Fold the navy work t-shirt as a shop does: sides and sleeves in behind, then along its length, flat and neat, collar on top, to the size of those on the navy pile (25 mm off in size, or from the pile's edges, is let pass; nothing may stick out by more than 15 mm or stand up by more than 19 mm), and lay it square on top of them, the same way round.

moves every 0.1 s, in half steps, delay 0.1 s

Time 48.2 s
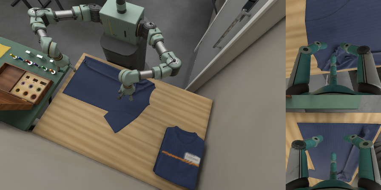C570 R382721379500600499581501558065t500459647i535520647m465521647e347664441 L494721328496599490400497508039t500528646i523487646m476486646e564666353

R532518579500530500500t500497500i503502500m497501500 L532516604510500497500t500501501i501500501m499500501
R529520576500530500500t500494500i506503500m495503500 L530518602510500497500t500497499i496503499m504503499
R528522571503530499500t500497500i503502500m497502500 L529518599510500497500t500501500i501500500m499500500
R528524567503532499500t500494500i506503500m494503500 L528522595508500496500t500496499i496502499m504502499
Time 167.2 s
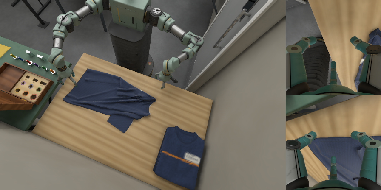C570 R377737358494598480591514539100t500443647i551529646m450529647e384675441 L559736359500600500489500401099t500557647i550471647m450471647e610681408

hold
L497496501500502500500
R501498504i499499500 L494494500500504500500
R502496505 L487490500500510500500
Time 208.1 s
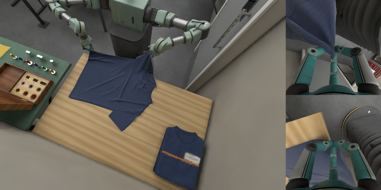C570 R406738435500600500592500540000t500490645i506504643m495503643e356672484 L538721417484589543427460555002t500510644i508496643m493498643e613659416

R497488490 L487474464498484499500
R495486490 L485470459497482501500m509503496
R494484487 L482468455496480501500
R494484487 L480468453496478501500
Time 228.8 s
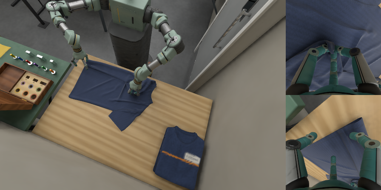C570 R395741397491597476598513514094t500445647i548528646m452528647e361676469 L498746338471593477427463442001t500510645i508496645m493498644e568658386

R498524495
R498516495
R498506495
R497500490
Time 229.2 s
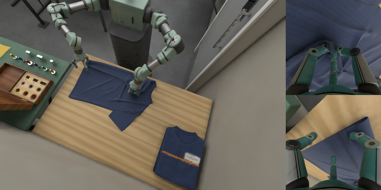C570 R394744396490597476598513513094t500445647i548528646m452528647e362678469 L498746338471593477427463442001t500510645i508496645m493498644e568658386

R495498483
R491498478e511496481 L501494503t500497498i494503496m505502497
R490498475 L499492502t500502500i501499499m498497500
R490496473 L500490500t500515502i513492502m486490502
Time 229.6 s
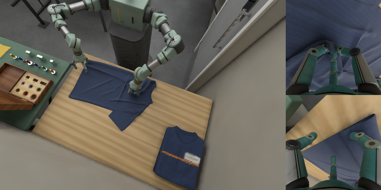C570 R393744392490597476598513513094t500445647i548528646m452528647e363677467 L498746338471593477427463442002t500510645i508496645m493497644e568658386

R490496473 L500490500t500507502i507495502m491494502
R489494471 L500488500t500513501i513492502m486491502
R489494471 L498490499t500503500i505497501m495497501
R489494471 L498490499t500511500i510494500m490494500
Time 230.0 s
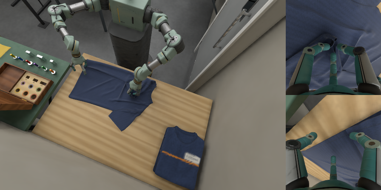C570 R391743387491597476598513513094t500445647i548528646m452528647e364677464 L497744338471593477427463442030t500523646i520489647m480488646e568657387

R488494473 L500490500t500503500i503498500m497498500
R490494475 L500488500t500511500i509495500m491495500
R491492478 L501488503t500503500i503498500m497498500
R492488480 L501484503t500511500i510494500m490494500
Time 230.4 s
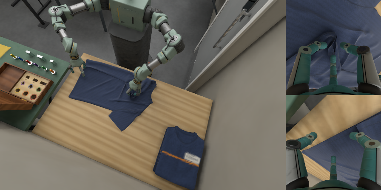C570 R389743383491597476598513513094t500445647i548528646m452528647e366677461 L497743337471593477427463442046t500532647i527485647m473484646e567657387

R493482483 L503480503t500503500i503498500m497498500
R495476483 L503474503t500510500i510495500m490495500
R495472485 L503470503t500503500i503498500m497498500
R496468488 L503466503t500511500i510494500m490495500
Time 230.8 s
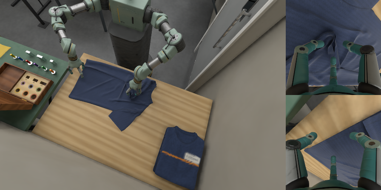C570 R388740379491597476598513513094t500445647i548528646m452528647e368676459 L498740338471593477427463442063t500540647i534480647m466480646e568655388

R495464490 L503466503t500503500i503498500m497498500
R496464492 L503468503t500510500i509495500m491495500
R498466495 L503472503t500503500i503498500m497498500
R499472497 L501478503t500511500i510495500m490494500
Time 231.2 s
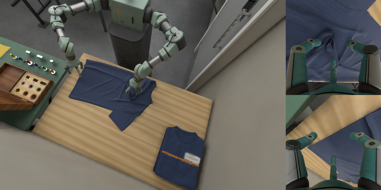C570 R387734377491597476598513513094t500445647i548528646m452528647e369673458 L498734338471593477427463442079t500548647i541476647m459476647e569652389

R501480498 L501484503t500510500i509495500m491495500
hold
hold
Lm498499500
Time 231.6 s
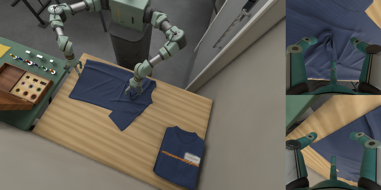C570 R387732377490597476598513513094t500445647i548528646m452528647e369672458 L498733338471593477427463442099t500558647i550472647m450471647e569651389

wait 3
L502498507 B501500500
L503498510 B503500500
L504498512 B505500500
R499498502 L505498515 B507500500
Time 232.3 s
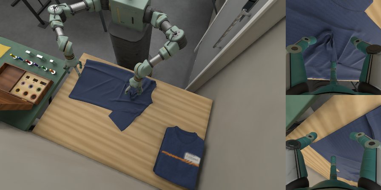C570 R387732376490597476598513513094t500445647i548528646m452528647e369672457 L498733338471593477427463442099t500558647i550472647m450471647e569651388

L508498520 B508500500
L509496522 B510500500
L510496527 B511500500
L511496529 B512500500
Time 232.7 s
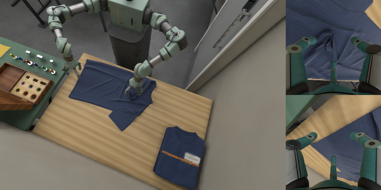C570 R385732373490597476598513513094t500445647i548528646m452528647e367672453 L498733337471593477427463442099t500558647i550472647m450471647e570650386

L512498534 B513500500
L513498536e519500507 B515500500
L515498537 B516500500
L515498537 B516500500
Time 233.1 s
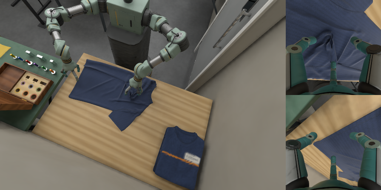C570 R383732366490597476598513513094t500445647i548528646m452528647e365672448 L498733337471593477427463442099t500558647i550472647m450471647e572649382

L516498539 B517500500
L515498543 B517500500
L515498543 B517500500
L515498543 B517500500
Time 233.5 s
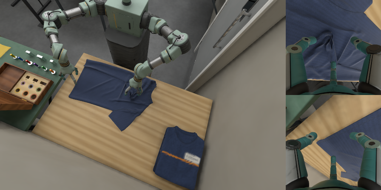C570 R381732361490597476598513513094t500445647i548528646m452528647e362672442 L498733337471593477427462442099t500558647i550472647m450471647e573647378

L517496542 B518500500
L515496541 B517500500
L516498539 B517500500
L515498541 B516500500
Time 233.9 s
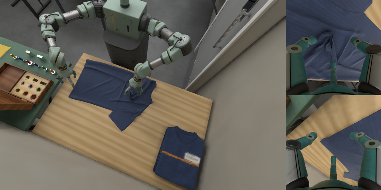C570 R378732354490597476598513513094t500445647i548528646m452528647e360672435 L498733337471593477427463442099t500558647i550472647m450471647e574646374

L514496539 B516500500
L513498536 B514500500
L512498534 B513500500
L512498532 B512500500
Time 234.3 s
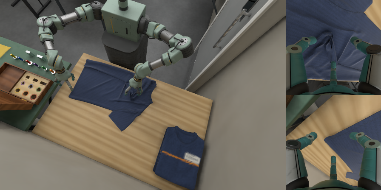C570 R376732348490597476598513513094t500445647i548528646m452528647e358672429 L498733337471593477427463442099t500558647i550472647m450471647e575645371

L511498529 B511500500
L509498524 B510500500
L507498522 B508500500
L507496517 B506500500
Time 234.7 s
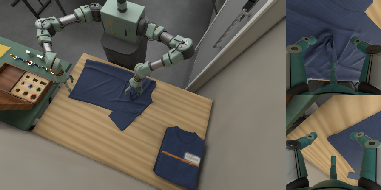C570 R374732344490597476598513513094t500445647i548528646m452528647e356672425 L498733337471593477427463442099t500558647i550472647m450471647e576645368

L505498515 B505500500
L504496512
Le499506497
hold
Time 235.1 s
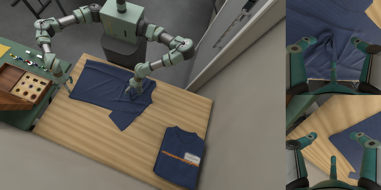C570 R374732343490597476598513513094t500445647i548528646m452528647e356672424 L498733338471593477427463442099t500558647i550472647m450471647e576645367

hold
hold
hold
L499498504502498501500
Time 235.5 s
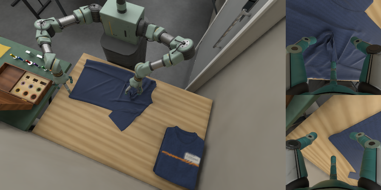C570 R374732343490597476598513513094t500445647i548528646m452528647e356672424 L498733338471593477427463442099t500558647i550472647m450471647e576646368

L498498506503494503500
L496498511507486505500
L495498515508480507500t500499500
L493498519512474508500
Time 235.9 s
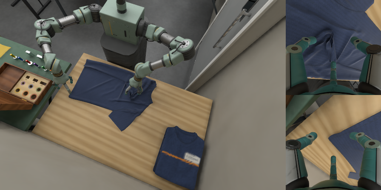C570 R374732343490597476598513513094t500445647i548528646m452528647e356672424 L498733339470593478432463437099t500558647i550472647m450471647e577646367

L492498518513470511500m501500500
L490498518515466512500
L490498516517464512500i499500500
L490500516517466512500t500496500i495503500m505503500
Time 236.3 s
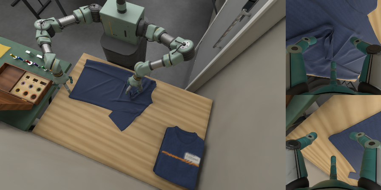C570 R374732343490597476598513513094t500445647i548528646m452528647e356672424 L496733342468593480447465422098t500557647i550472647m451471647e577648367

L491502514517466512500t500501500i500500499m500501500
L491502514517466512500t500496500i495503500m505503500
L490502511517466512500t500501500i501499500m499499500
L490502511517466512500m499499500
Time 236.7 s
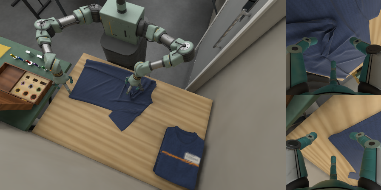C570 R374732343490597476598513513094t500445647i548528646m452528647e356672424 L494734344465592483469471409092t500555647i546473647m454473647e578650366

L490506509515468512500t500501500m498499500
L491518507511474510500
L492532506506482506500e484510484
L494540504e479510482
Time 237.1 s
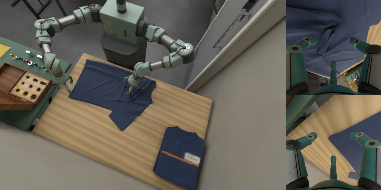C570 R374732343490597476598513513094t500445647i548528646m452528647e356672424 L493738345463591484484476404095t500556647i548472647m452472647e578653365

L495538502e477508481
L493524502
L492510499500500500500
L486502497
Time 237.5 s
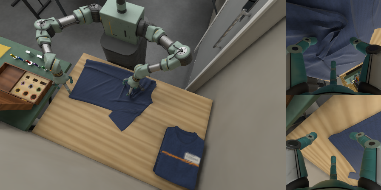C570 R374732343490597476598513513094t500445647i548528646m452528647e356672424 L492742345463591484485476404095t500556647i548472647m452472647e575654363

L479500495
L470498494
L465496492
L463496491
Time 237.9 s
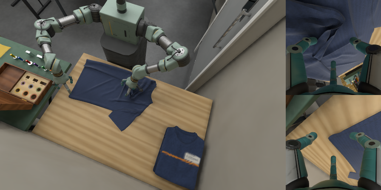C570 R374732343490597476598513513094t500445647i548528646m452528647e356672424 L487742343463591484485477404095t500556647i548472647m452472647e570653360

L461498491
L461498491
L461498491
L461498491
